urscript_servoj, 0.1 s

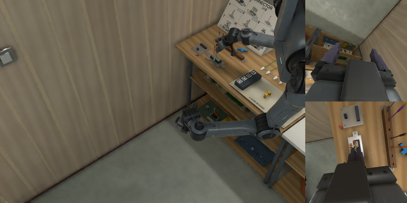R joints -26 5 35 101 -12 -52 33, 281 -556 100, 34 -37 -87, -74 -67 0, 5. L joints 6 -8 7 85 -69 -81 128, 446 102 136, 10 -28 -95, 90 -39 21, 94. Torso joints 619. Base. Camera 424 1053 1496, 12 -63 -76, -99 -12 -6
servoj([-0.4550, 0.0798, 0.6090, 1.7585, -0.2143, -0.9040, 0.5816]) # right
rq_move(242) # right
servoj([0.1105, -0.1393, 0.1254, 1.4906, -1.2104, -1.4154, 2.2293]) # left
rq_move(0) # left
set_torso([0.619])
set_base([0.000, 0.000, 0.0000])

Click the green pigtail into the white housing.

servoj([-0.4573, 0.0789, 0.6009, 1.7451, -0.2034, -0.8905, 0.5766]) # right
rq_move(255) # right
servoj([0.1102, -0.1402, 0.1281, 1.4916, -1.2131, -1.4171, 2.2293]) # left
set_base([0.000, 0.000, -0.0002])
